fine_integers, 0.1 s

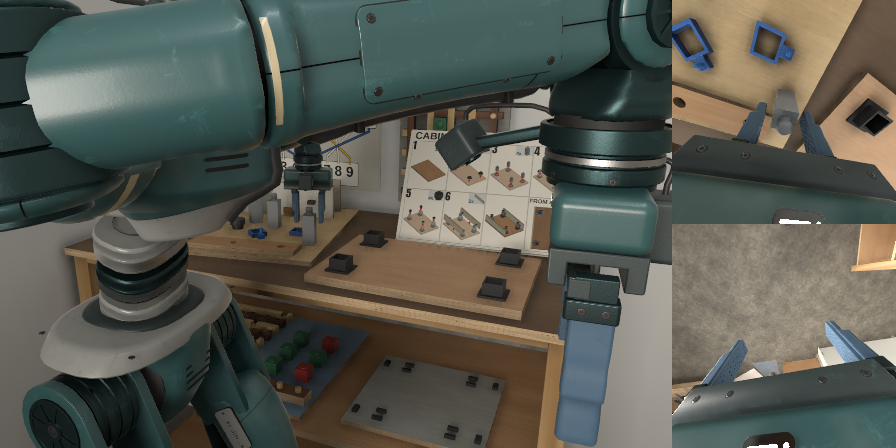R 502 -264 273, 0 0 -100, 0 100 0, 110. L -68 610 79, 0 0 -100, 97 23 0, 48. Base. Camera 478 -619 462, -35 89 -29, 93 36 0
50195,-26421,27294,-3,-31413,-4,11000,-6750,61027,7933,19433,24658,-57,4791,0,0,0

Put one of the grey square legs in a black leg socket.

50193,-26447,27276,-10,-31409,1,11000,-6749,61024,7133,19456,24669,-34,4791,2,-1,-1
